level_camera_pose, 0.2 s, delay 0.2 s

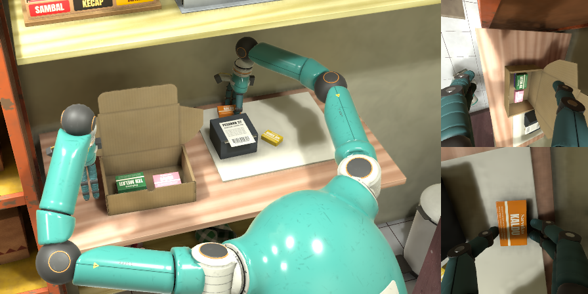R 73 1296 1658, -15 99 -2, -17 -1 99, 51, tips 0 -34 146, 12 34 147, -12 33 147. L -303 1092 1151, -8 93 36, -23 -37 90, 126, tips 0 75 145, 12 -74 147, -12 -74 147. Base. Camera 2194, 2 66 75, 100 -2 0
R518824664485599498483499599051t500500500i500500500m500500500 L424773538492593536477463590126t500500500i500500500m500500500 B500500500

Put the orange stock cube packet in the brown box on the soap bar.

R518824664485599498483499599027t500504500i500490500m500495500
